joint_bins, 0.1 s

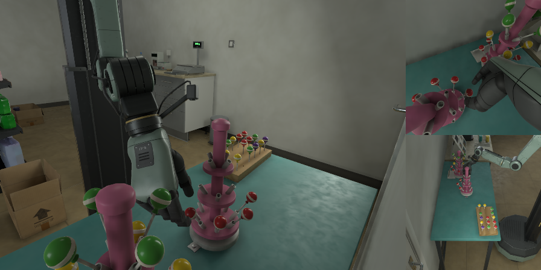R joints 10 18 84 9 -79 38, 666 -22 129, -6 51 -86, 75 -55 -38, 27, tips 19 24 148, 20 87 150, 8 53 83, -14 50 74. Torso joints 794. Base. Camera 993 -219 418, -77 54 -35, 57 82 3

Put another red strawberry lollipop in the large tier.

124 119 147 121 121 135 61 128 128 128 128 128 128 128 128 128 128 128 128 128 128 128 128
